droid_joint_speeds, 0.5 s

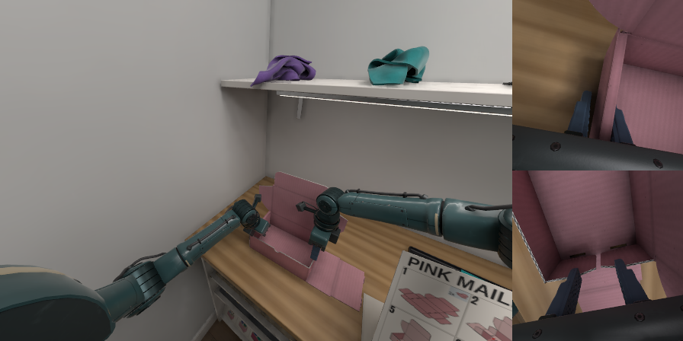R joints 90 12 -116 73 99 -66 -15, 510 -47 81, 0 1 -100, 97 -26 -1, 46. L joints 31 22 -36 85 27 -71 15, 574 168 24, 47 -13 -87, -28 -96 -1, 18. Torso joints 500. Base. Head 19 31. Camera 112 29 592, 81 28 -51, 32 -95 0

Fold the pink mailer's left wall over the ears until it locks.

[0.10, 0.05, 0.04, 0.15, 0.01, -0.07, 0.17, 0.56, -0.02, 0.02, 0.01, 0.06, -0.01, -0.03, 0.03, 1.00, 0.002, 0.000, 0.000, 0.000, 0.00, 0.00]
